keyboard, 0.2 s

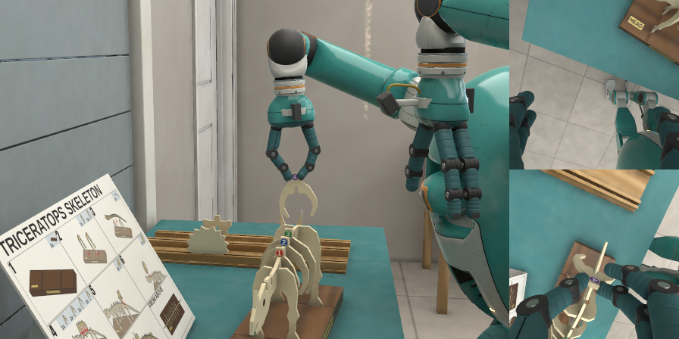R 77 239 1274, 7 100 -1, 97 -7 23, 11, tips 0 -14 147, 12 19 147, -12 9 146. L 231 186 840, 1 100 1, -18 -1 98, 126, tips 0 75 145, 12 -74 147, -12 -74 147. Base. Camera 485, 0 18 98, 100 0 0

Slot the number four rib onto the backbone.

R> a4 r14 s44 x11
